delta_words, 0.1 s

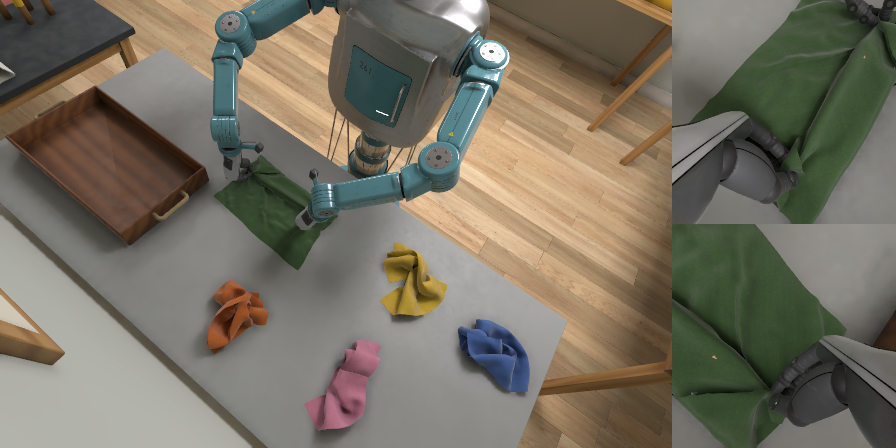R -164 971 703, 38 77 52, -46 64 -62, 0, tips 16 43 122, 21 56 124, 5 56 123. L 57 968 550, 39 76 52, 70 -61 37, 0, tips 15 -42 122, 21 -55 124, 4 -55 123. Base. Camera 1792, 10 87 48, 99 -12 0

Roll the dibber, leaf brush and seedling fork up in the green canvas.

R right 2 down 1 away 4 tipaway 0 open 1t501505498i500495498 L right 2 away 3t501493497i500506498m500500500 B500500500
